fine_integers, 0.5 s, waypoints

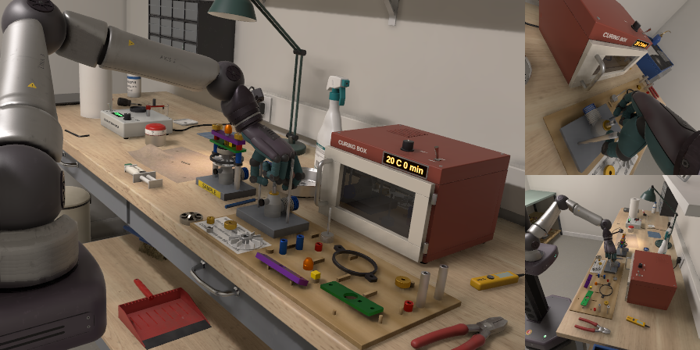R 570 115 85, 0 -1 -100, 50 -87 1, 17, tips 17 24 106, 17 69 108, 6 44 73, -10 39 64, -22 40 58. Base. Camera -97 -702 456, 58 75 -31, 80 -59 7
56954,11523,8457,30246,8055,-26,1717,1656,2429,10625,1689,6933,10803,642,4359,7350,-1013,3910,6422,-2165,3972,5838,0,0,0

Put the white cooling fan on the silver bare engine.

52959,9488,16888,29446,10691,-7,1860,1656,2325,10625,1689,7033,10803,643,4364,7488,-1009,4013,6589,-2119,3924,5947,-1,-6,0
